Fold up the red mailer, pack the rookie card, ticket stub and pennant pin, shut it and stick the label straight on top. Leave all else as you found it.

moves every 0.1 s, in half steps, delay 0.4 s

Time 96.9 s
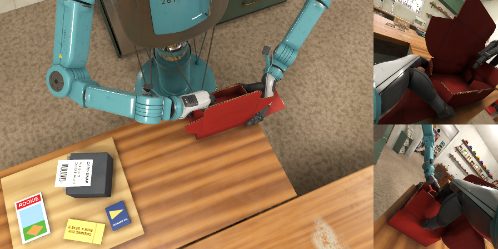C569 R513709343530595511590468531038t514506625i516573626m506545575e415688356 L546728354412538470469503595096t514523617i519384618m503390624e612679446

R405498470t502513494 Lt498502498
R405502470t502505498e441474523 Lt497502499
R409514469t502500500e447476523
R415542471t501495502m500499501
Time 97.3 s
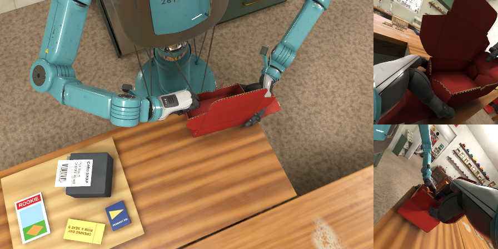C569 R495701336533594512588465531000t515543619i516573626m506543573e402683358 L543728353412537471470503595096t517524616i519380615m503387622e611680446

R431556479t500490503m500500501 Lt501499501i501502502m500497498
R462536488t500487504 Li501502501
R489512496t499482505m500501500 Li500501501
Rt498484504m500501500 Lt500498501i500501500m500498498
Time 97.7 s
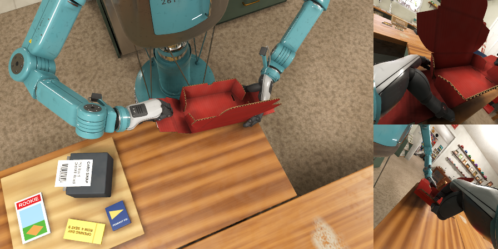C569 R478703331534593512588464531000t517546618i516573626m506542573e391679363 L543728353412537471470503595096t514526614i519380615m503386622e611681446

R500500500m500501500 Li501501500
Rt499494501 Lt500499501m501499499
hold
hold
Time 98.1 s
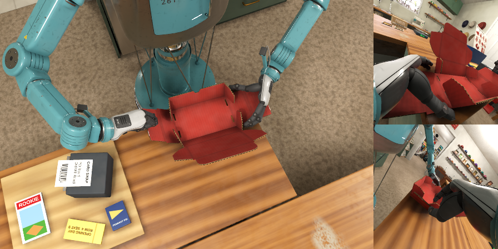C569 R471709328534593513588464531013t516530623i516573626m506542574e389680365 L543728353412537471470503595096t515525615i520381617m503383620e611681445

L499498502i500500501
hold
hold
hold
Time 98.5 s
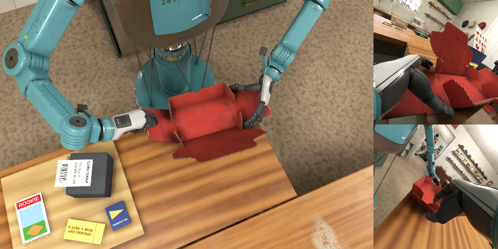C569 R471709328534593513588464531022t515521624i516573626m506543574e389680365 L543728353412537471470503595096t515524616i521383617m504382618e611681445

R502464507 L508496503t500501499i500499499m500499499
R507432515 L517492506t499507496i500493495m500493495
R540438525497500508500 L521488506t500512490i500488490m500490491
R576468532495502515500 L521488506i500489491m500489491
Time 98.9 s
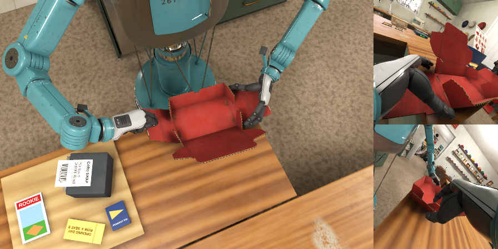C569 R471709328533593513588464530022t515521624i516573626m506543574e389680365 L543728353412537471470503595096t515524617i521383618m504382618e611681446

R598494535493502519500 L522488504
R602510535495502519500 L521488506
R601526532494504521500 L519488507m500499499
R599540531493504521500 L518490504
